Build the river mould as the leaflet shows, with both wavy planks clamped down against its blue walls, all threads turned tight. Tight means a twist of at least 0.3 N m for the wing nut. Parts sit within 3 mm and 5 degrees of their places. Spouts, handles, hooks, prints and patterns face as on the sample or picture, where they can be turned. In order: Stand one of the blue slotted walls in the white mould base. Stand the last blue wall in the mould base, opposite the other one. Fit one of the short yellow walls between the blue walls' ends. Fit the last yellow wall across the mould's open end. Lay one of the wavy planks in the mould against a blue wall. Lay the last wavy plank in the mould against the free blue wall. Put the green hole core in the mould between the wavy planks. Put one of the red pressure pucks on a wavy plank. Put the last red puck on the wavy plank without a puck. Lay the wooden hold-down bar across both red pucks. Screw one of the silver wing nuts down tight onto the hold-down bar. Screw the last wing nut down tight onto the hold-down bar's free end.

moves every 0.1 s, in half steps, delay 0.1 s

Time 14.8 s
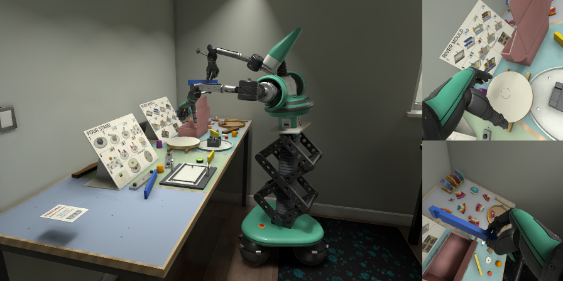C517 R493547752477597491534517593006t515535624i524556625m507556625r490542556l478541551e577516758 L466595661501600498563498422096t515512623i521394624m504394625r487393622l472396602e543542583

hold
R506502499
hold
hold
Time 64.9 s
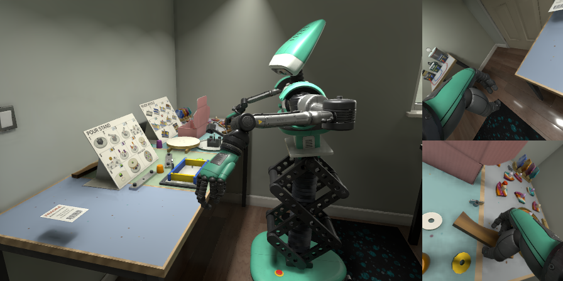C517 R533633757502600498422503563032t515514624i515579625m506544574r490540566l479539560e629552717 L497596420501600499570500572022t515472625i523434626m506434625r490460566l479461560e596547465

R500500498t500505500
R502500499t500505500i500495500
Rt500504500i500495500
Rt500504500
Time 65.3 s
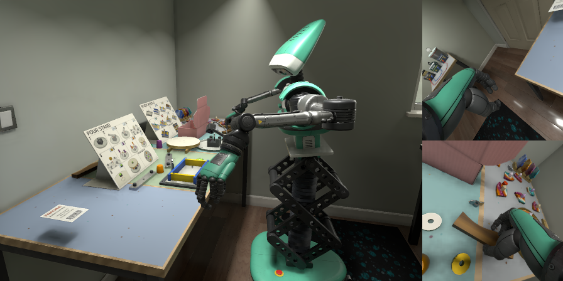C517 R533633757502600498422503563024t515520625i515574625m506544574r490540566l479539560e629552717 L497596420501600499570500572022t515472625i523434626m506434625r490460566l479461560e596547465

Rt500504500i500495500
Rt499505500i499495500
Rt500503499i500497499
Rt500509498i501491498m500500498r500500498l500500498
Rt501516496i502485496m500500497r500500497l501500497
Rt501517496i502484496m500500497
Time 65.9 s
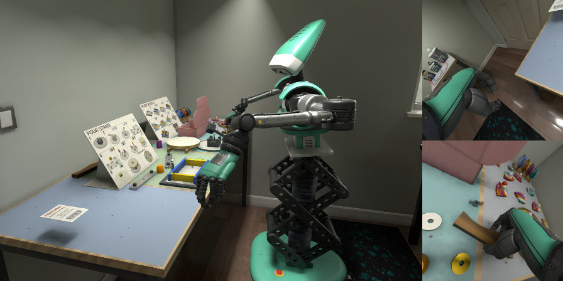C517 R533633757502600498422503563019t515523624i515570625m506544573r490540565l479539559e629552717 L497596420501600499570500572022t515472625i523434626m506434625r490460566l479461560e596547465

Rt501518496i502483496m500500497r500500497l501501497
Rm500500497r500500497
R503496497m500500497l500500498
R503482497m500500497r500500497l500500498
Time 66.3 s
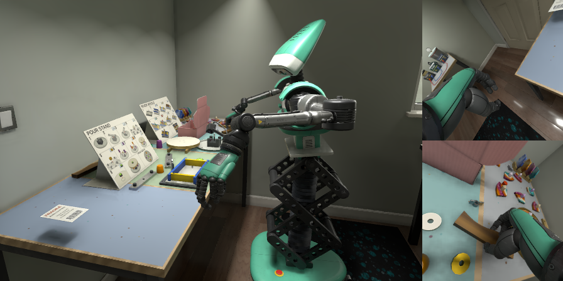C517 R533633757502600498422503563017t515524624i515569625m506544569r491540561l479540555e629552717 L497596420501600499570500572022t515472625i523434626m506434625r490460566l479461560e596547465

R501462496
R499432494i502483495m500500497r499501497l500501498e506508499
R499410485e511506497
R496400466m500500497l500501498
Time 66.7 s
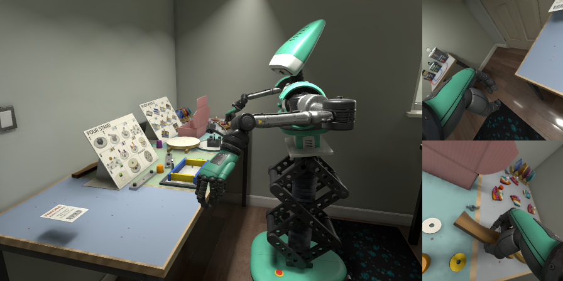C517 R533623757502600498422503563017t515524624i515569625m506544566r490541558l479540553e632552717 L497596420501600499570500572022t515472625i523434626m506434625r490460566l479461560e596547465

R494408441
R489432419m500501498r500501499l500501499
R487458410
R489482421
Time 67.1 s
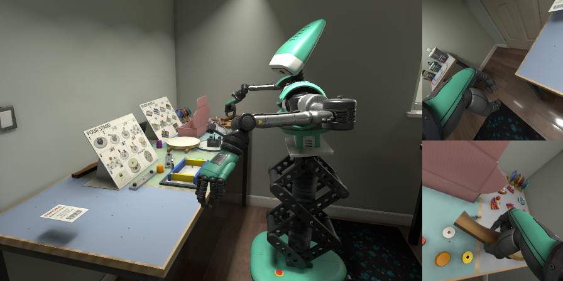C517 R531606744502600498422503563018t515524624i515569625m506544563r490541557l478541551e636552715 L497596420501600499570500572022t515472625i523434626m506434625r490460566l479461560e596547465

R493492445r500501499
R497498470
hold
hold
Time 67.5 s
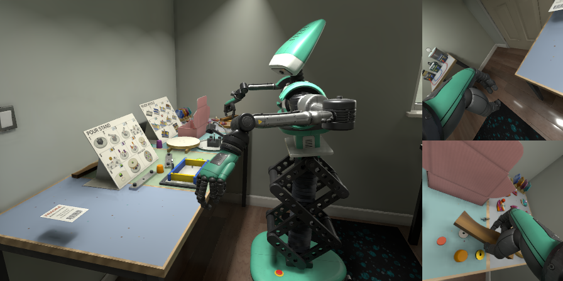C517 R529605735502600498422503563018t515524624i515569625m506545563r490542556l478542551e636551715 L497596420501600499570500572022t515472625i523434626m506434625r490460566l479461560e596547465

hold
B500501499
B499504495
B498509490
B497514484
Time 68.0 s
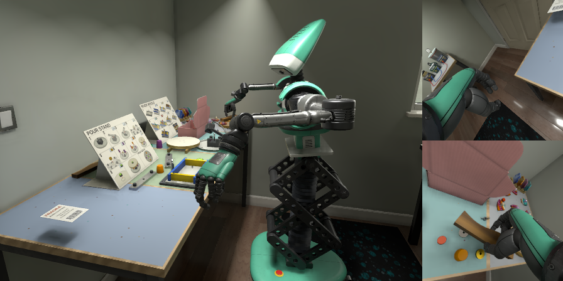C517 R531605735502600498423503564018t515524624i515569625m506545563r490542556l478542551e636551715 L495596421501600499571500571022t515472625i523434626m506434625r490460566l479461560e596547464

B496518479
B495523473
B494527468
B493531463
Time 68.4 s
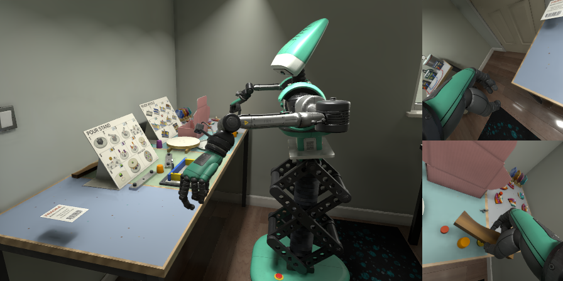C517 R541605731502600498427503569018t515524624i515569625m506545563r490542556l478542551e644551706 L485596420501600499575500566022t515472625i523434626m506434625r490460566l479461560e589547458

B493535459
R502500499 B491539453
B491542446
B492545444
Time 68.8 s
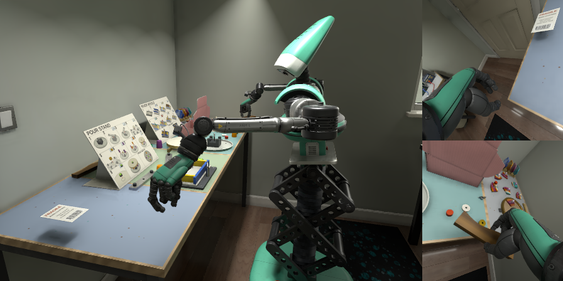C517 R558603721502600498436503577018t515524624i515569625m506545563r490542556l478542551e656551687 L465597419501600500582499557022t515472625i523434626m506434625r490460566l479461560e575547447

B494548443
B494550441
B494553438
B492555436
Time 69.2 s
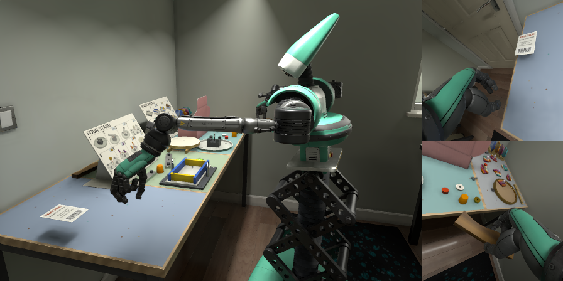C517 R582605710502600497450503587018t515524624i515569625m506545563r490542556l478542551e672551659 L439596428501600499591500542022t515472625i523434626m506434625r490460566l479461560e552546435

B491557435
B491557433
B491557433
B490557432
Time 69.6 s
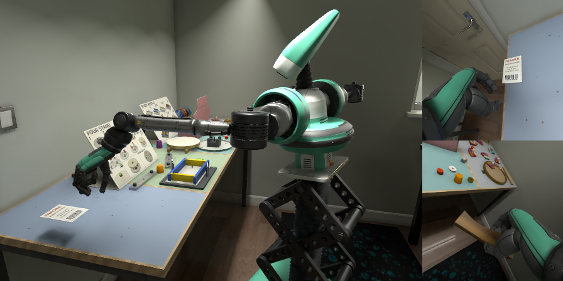C517 R604604690501600497468503595018t515524624i515569625m506545563r490542556l478542551e683551623 L410596440500600499597500524022t515472625i523434626m506434625r490460566l479461560e523546426

B490557433
B491556433
B491555435
B490554437
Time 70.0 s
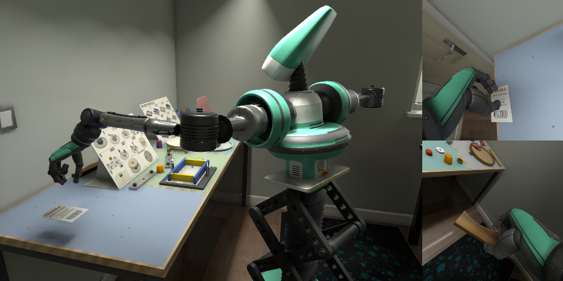C517 R623604665500600497486503599018t515524624i515569625m506545563r490542556l478542551e687551585 L384596458500600499600500504022t515472625i523434626m506434625r490460566l479461560e492546423

B491552439
B491549442
B492547444
B492544448
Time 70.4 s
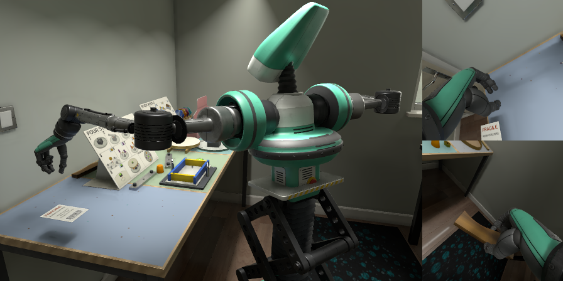C517 R635604641500600497504503600018t515524624i515569625m506545563r490542556l478542551e684551549 L364596478500600499599500487022t515472625i523434626m506434625r490460566l479461560e463546425

B492541451
B492537456
B493534460
B495530465
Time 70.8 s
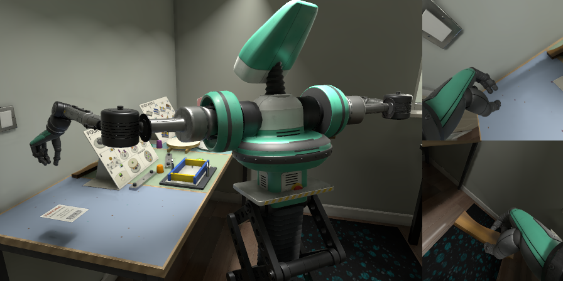C517 R642604620500600497518503598018t515524624i515569625m506545563r490542556l478542551e678551522 L351596497500600499596500473022t515472625i523434626m506434625r490460566l479461560e441546430

B495525470
B496520476
B496516481
B497512486
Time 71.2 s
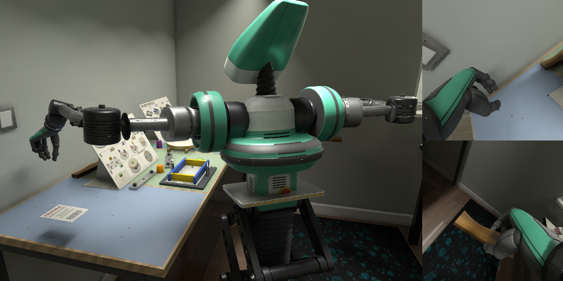C517 R644604608499600497526503597018t515524624i515569625m506545563r490542556l478542551e671551505 L344596509500600499594500466022t515472625i523434626m506434625r490460566l479461560e428546435

B498507491
hold
hold
hold
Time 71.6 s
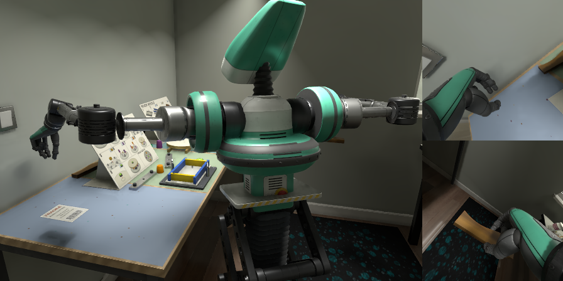C517 R645604604499600497528503596018t515524624i515569625m506545563r490542556l478542551e669551500 L343596512500600499593500463022t515472625i523434626m506434625r490460566l479461560e423546437

hold
hold
R482500491500494500500
R458502486498488501500
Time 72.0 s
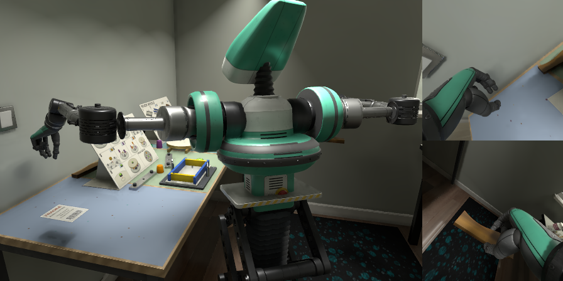C517 R645604604499600497528503596018t515524624i515569625m506545563r490542556l478542551e669551500 L343596512500600499593500464022t515472625i523434626m506434625r490460566l479461560e424546437

R426502476496480501500
R402502470494472501500
R385502466492468500500
R379504464491466502500
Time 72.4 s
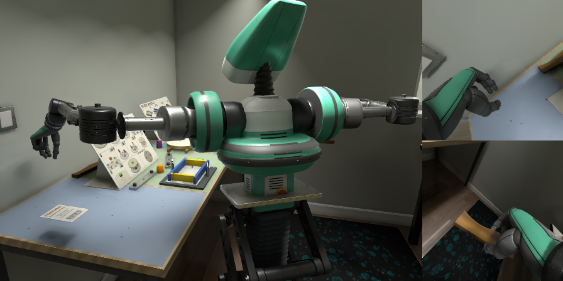C517 R628604599500600494512506599018t515524624i515569625m506545563r490542556l478542551e669551501 L343596512500600499593500464022t515472625i523434626m506434625r490460566l479461560e424546437

R378504462491466502500
R378502462491464502500
R378502462490464500500
R377502464492466498500
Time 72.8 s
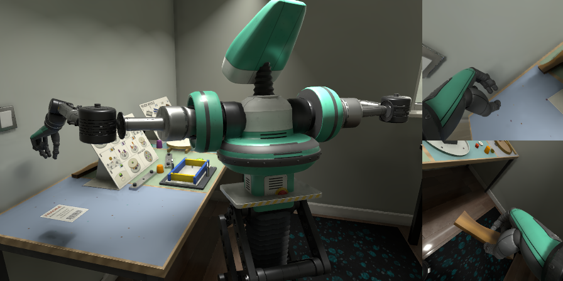C517 R602605591502599488487512598018t515524624i515569625m506545563r490542556l478542551e668551510 L343596512500600499593500464022t515472625i523434626m506434625r490460566l479461560e424546437

R377502464492466498500
R376502461492466500500e452512612
R376504461492466500500e438508617
R378502462492466498500
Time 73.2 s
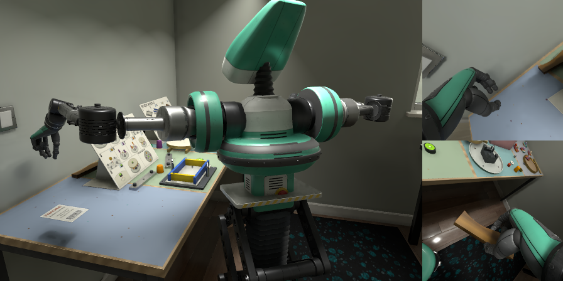C517 R576605583507598483463519591018t515524624i515569625m506545563r490542556l478542551e663554527 L343596512500600499593500464022t515472625i523434626m506434625r490460566l479461560e424546437

R378502462493466496500
R376502461493466496500
R376502461493466496500
R376502461495466497500e372500592
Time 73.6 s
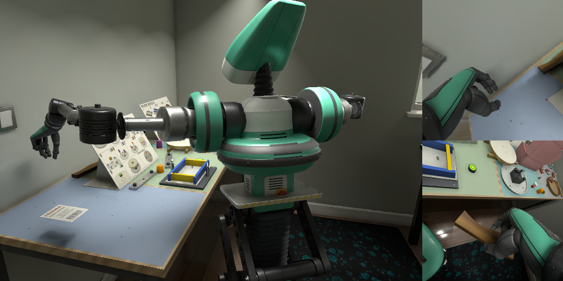C517 R550605576515597480443525578018t515524624i515569625m506545563r490542556l478542551e647556549 L343596512500600499593500464022t515472625i523434626m506434625r490460566l479461560e424547437

R376502461495466497500e367496579
R376500461495466497500
R376502459495466495500
R374502459495466495500t500517495i503483495r500501500
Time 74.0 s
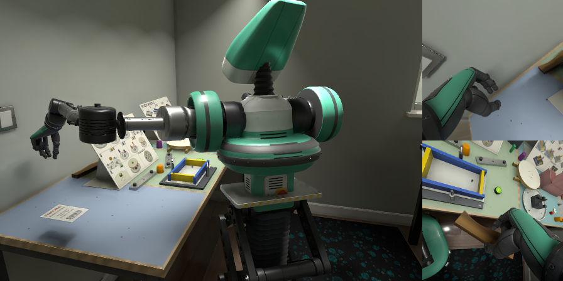C517 R524605568524595481427531561018t515524624i515569625m506545563r490542556l478542551e623556565 L343596512500600499593500464022t515472625i523434626m506434625r490460566l479461560e424546437

R374502459495466495500e349496520
R376502459497464495500e346494505
R376504459497466495500e348496489
R378510460497466495500e352502474
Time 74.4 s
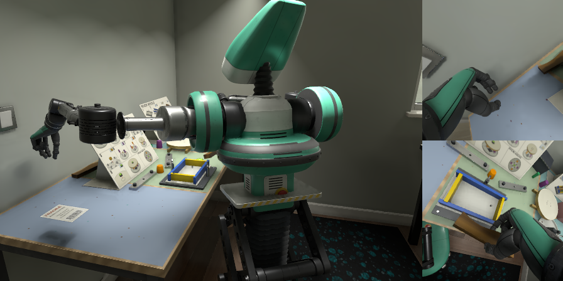C517 R498605560534593485416537540018t514524624i516569625m506545563r490543556l478542551e594555570 L343596512500600499593500464022t515472625i523434626m506434625r490460566l479461560e424546437

R387524464497468495500e359510461
R403542468499472498500e379518456
R441554479500484500500
R479550493
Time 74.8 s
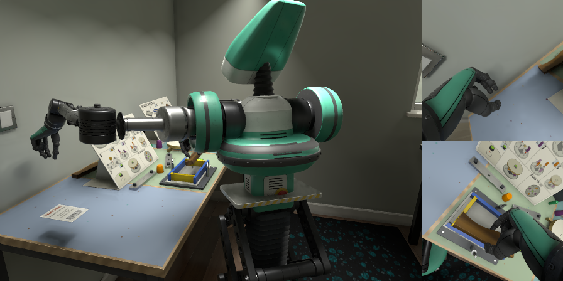C517 R475611553540591491411541521018t514524624i516569625m506545563r490543556l478542551e567557564 L343596512500600499593500464022t515472625i523434626m506434625r490460566l479461560e424547437

R502534500
hold
Rt502517496
hold
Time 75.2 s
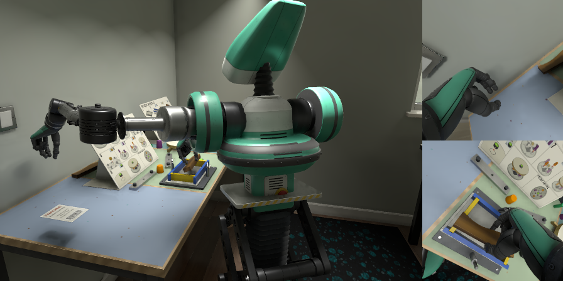C517 R474617553540591491411541520018t514524624i516569625m506545563r490543556l478542551e564560562 L343596512500600499593500464022t515472625i523434626m506434625r490460566l479461560e424547437

hold
hold
R506500501
R508502502
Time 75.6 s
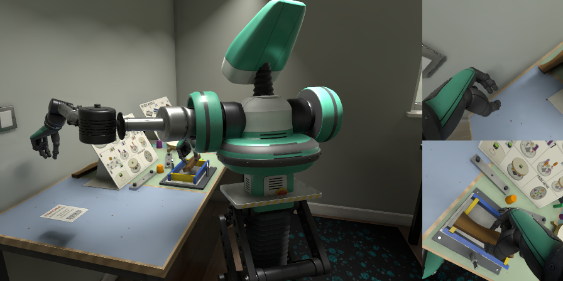C517 R474617553539592491411540520018t514524624i516569625m506545563r490543556l478542551e564560562 L343596512500600499593500464022t515472625i523434626m506434625r490460566l479461560e424547437

R508502500
hold
hold
R510502509496504501500
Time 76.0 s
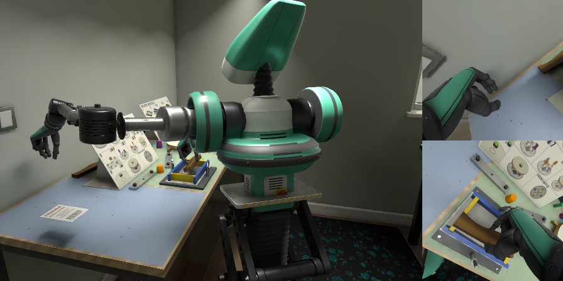C517 R475617553539592491411540520018t514524624i516569625m506545563r490543556l478542551e565560562 L343596512500600499593500464022t515472625i523434626m506434625r490460566l479461560e424547437

R517504516491506502500t503517496
R515510514491506502500
R509516506
R504516501
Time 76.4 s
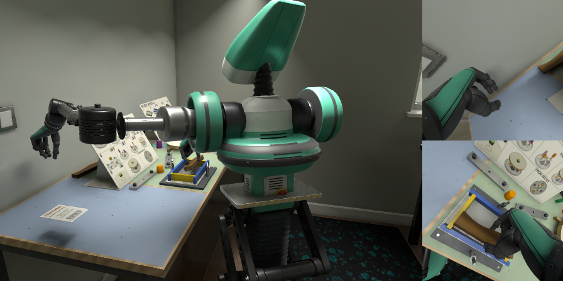C517 R477618555538591485411540521018t516524624i516569625m506545563r490543556l478542551e568562563 L343596512500600499593500464022t515472625i523434626m506434625r490460566l479461560e424547437

hold
R504502501
R505502503
R505504503502500499500
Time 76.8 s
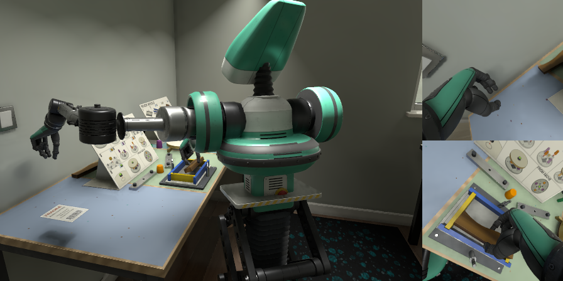C517 R477620556538591485411541521018t516524624i516569625m506545563r490543556l478542551e568563563 L343596512500600499593500464022t515472625i523434626m506434625r490460566l479461560e424547437

R502506499504500499500
R503512497509500498500
R503518495509500498500
R503522495
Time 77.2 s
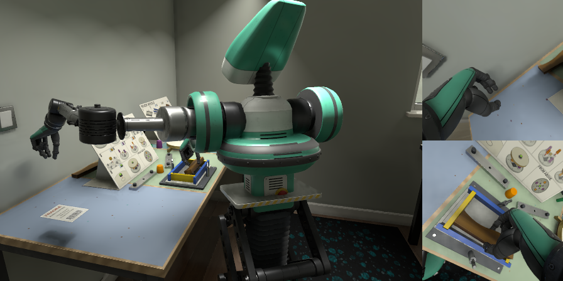C517 R477622556539591489412541523018t517524624i516569625m506545563r490543556l478542551e567563563 L343596512500600499593500464022t515472625i523434626m506434625r490460566l479461560e424547437

R503522497502500500500
R503520497
R503514497
R505508497
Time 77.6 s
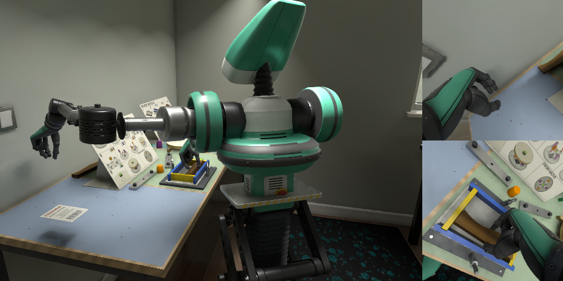C517 R477626556539591490412541524018t517524624i516569625m506545563r490543556l478542551e567565563 L343596512500600499593500464022t515472625i523434626m506434625r490460566l479461560e424547437

R504504499
hold
hold
Rt500513497i501488497
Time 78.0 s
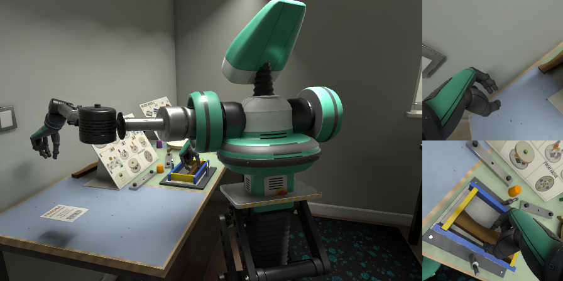C517 R477626556539591490412541524018t516523624i515569625m506545563r490543556l478542551e567565563 L343596512500600499593500464022t515472625i523434626m506434625r490460566l479461560e424547437

Rt500504499i500496499
Rt500499500i500501500
Rt500499500
Rt500498500i500502500
Rt500498500i500502500
Rt500497500i500504500
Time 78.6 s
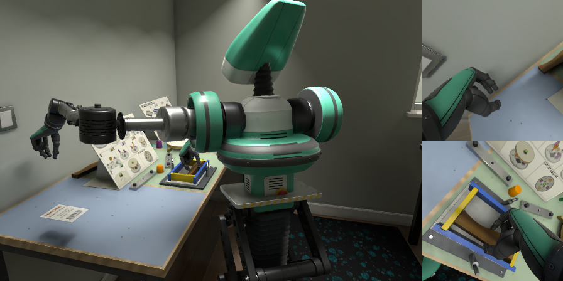C517 R477626556539591490412541524022t517521624i515571625m506545563r490543556l478542551e567565563 L343596512500600499593500464022t515472625i523434626m506434625r490460566l479461560e424547437

Rt500497500i500503500m500499503r500499502l500499501
Rt499498500m500499505r500500503l500500502
Rl500500502
Rr500500502l500500502
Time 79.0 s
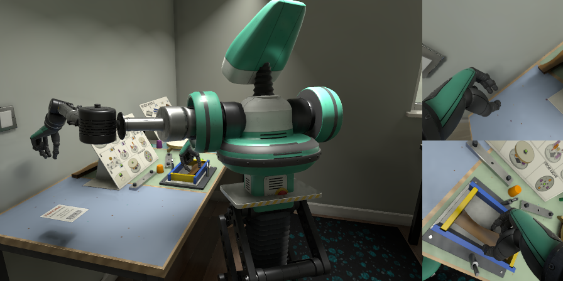C517 R477626556539591490412541524026t516518624i515575625m506544566r490543558l478541553e567565563 L343596512500600499593500464022t515472625i523434626m506434625r490460566l479461560e424547437

R503498497499500498500
R505494497499500496500r500499501
R504492499499500496500l501499501
R506494499499500496500m500500501r500499501
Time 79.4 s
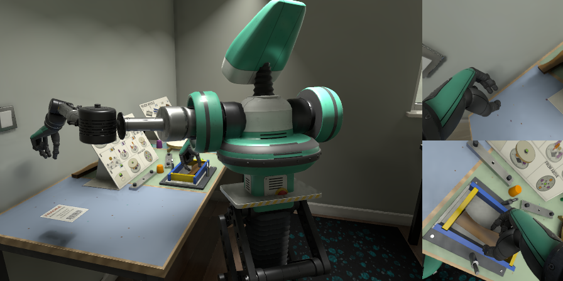C517 R477626556541590490413543523026t516518624i515575625m506544568r490542560l478541554e566565562 L343596512500600499593500464022t515472625i523434626m506434625r490460566l479461560e424547437

R511498497m500500504r500500502l500500502
R516500496i500501500m500500505r500500503l500500502
R516500496
R516500496m500500502r500500502l500500502
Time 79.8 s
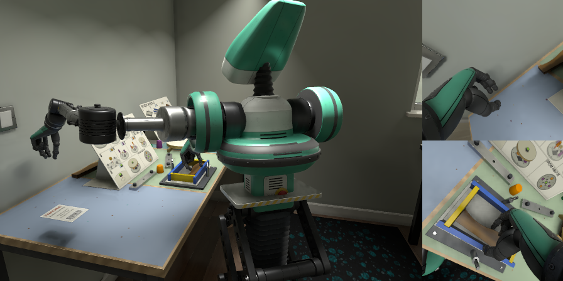C517 R479625555543590489413544523026t516518624i515575625m506544572r490542562l478540556e566564563 L343596512500600499593500464022t515472625i523434626m506434625r490460566l479461560e424547437

hold
Rr500499501l500500501
R500500498r500499501l501499501
R496498499m500500501
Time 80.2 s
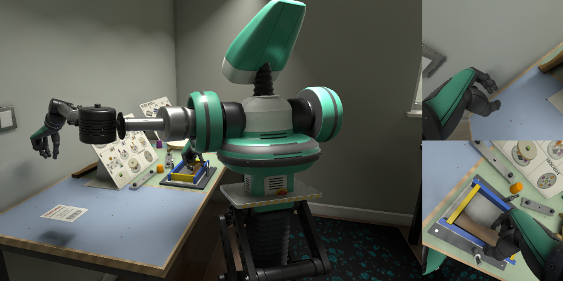C517 R480625555543590489413544523026t516518624i515576625m506544573r490541564l478540558e568564563 L343596512500600499593500464022t515472625i523434626m506434625r490460566l479461560e424547437

Rr500499501
Rr500499501l500499501
Rr500500501
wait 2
Lt500504501i500494501m500504498
Lt500516502i498481502m499516486
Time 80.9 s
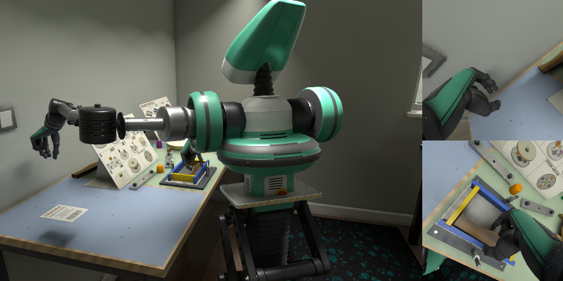C517 R479624555543590489413544523026t516518624i515576625m506543574r490540566l478539559e567564563 L343596512500600499593500464022t515472625i523434626m506434625r490460566l479461560e424547437

Lt500530501i495469501m499520469
Lt500535498i495469498m500518460
Lt500526496i494479495m501507468
Lm501501481
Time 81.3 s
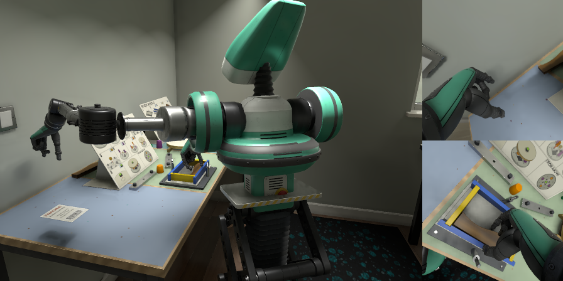C517 R479624555543590489413544523026t516518624i515576625m506543574r490540566l478539560e567564563 L343596512500600499593500464054t515499626i519404627m505456595r490460566l479461560e424547437

hold
Lm500499496
Lm500500498
hold
hold
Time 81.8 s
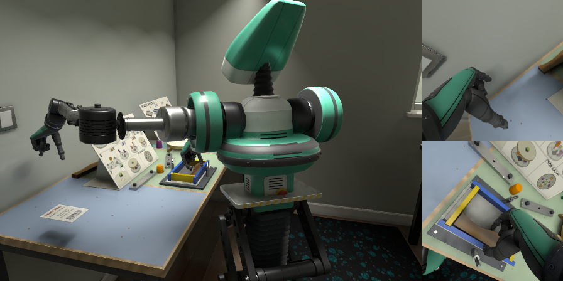C517 R479624555543590489413544523026t516518624i515576625m506543574r490540566l478539560e567564563 L343596512500600499593500464070t515512623i516399625m506456575r490460566l479461560e424547437

R502478499e483484494 L501518504507500496500t500492501i499501500
R506454499500502500500e486472497 L495542511516500492500t500487501i499507500
R521424505500502502500e505464505 L489570520526500486500t500483501i499510500
R544412515499504504500e531462516 L487586526531500483500t500486500i500508499
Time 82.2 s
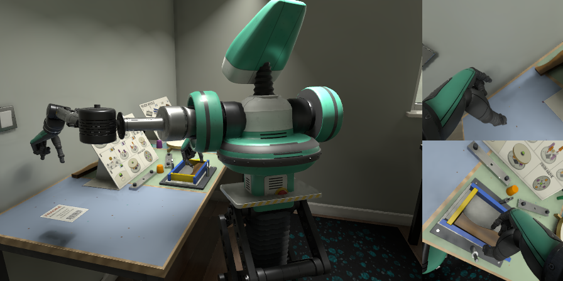C517 R480618555543590489413544524026t516518624i515576625m506544574r490540566l478539560e567561563 L342602514504600506593499463057t515503624i515404626m506457574r490460566l479461560e423547437

R575418529502506507500 L487592536535500482500t500486500i500509499
R602436539502508509500 L489588545536500480500t500494500i500511500
R615454545501510511500 L494574556536500480500t500494500i500506500
R617468545501510511500 L498560565533500481500t500496500i500506500
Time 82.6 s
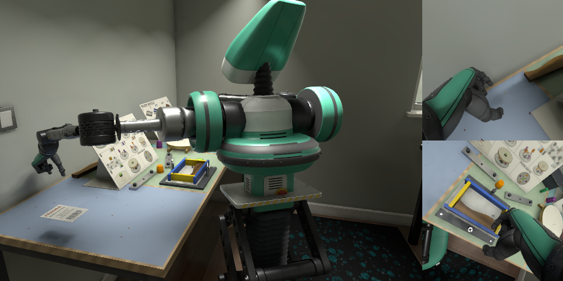C517 R495602562537592488412538528026t516518624i515576625m506544574r490540566l478539560e583555568 L339621523519594530592493462037t515489624i515417625m506457574r490460566l479461560e420552445

R619476546504508509500e614496499 L500544576528498488500t500498500i500502500
R622478549504508509500e614494489 L503532587518498492500t501494500i501507500m500500498r500500498l500499499
R624476549503510511500e615496477 L507522580509500496500t500499500i500502500m500499500r499500500l500499500
R628478550503510511500e611502466 L511514563504500499500t500496500i500505500m500500499
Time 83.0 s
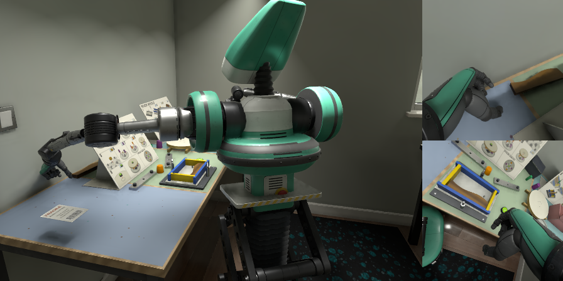C517 R519597572528595489411530535026t516518624i515576625m506544574r490540566l478539560e611554568 L339630540528585545592491461030t515484624i515422625m506457573r490460565l479461559e416557461

R628476550504510509500e603500457 L510504533t500501500i500499500m500500501r500500501l500500501
R627476546504510509500e597498450 L510502511
R625476545504510509500e588496443
R622476547504508509500 Li500499500
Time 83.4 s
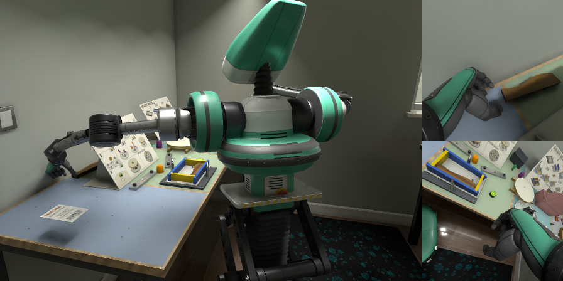C517 R544592582520598490412522542026t516518624i515576625m506544574r490540566l478539560e637554557 L339631547528585546592491461030t515484624i515423625m506456574r490460566l479461560e416559469

R624478549504508509500
R624478549505510512500
R624476547506510510500
R624476547506510510500
